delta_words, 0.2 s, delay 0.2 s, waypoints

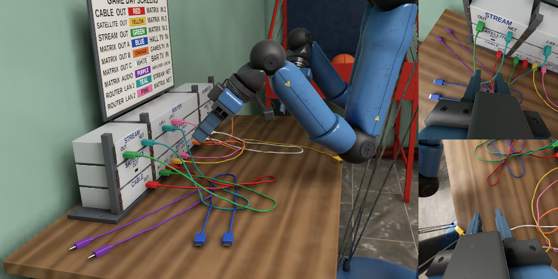R 214 292 1165, -22 81 -54, -92 0 38, 32. L -34 271 912, -67 73 9, 14 0 99, 32. Base. Camera 446, -2 30 95, 100 6 0

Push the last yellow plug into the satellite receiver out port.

R right 103 down 68 away 8 tipnear 4 ccw 33 L up 1 B501500500
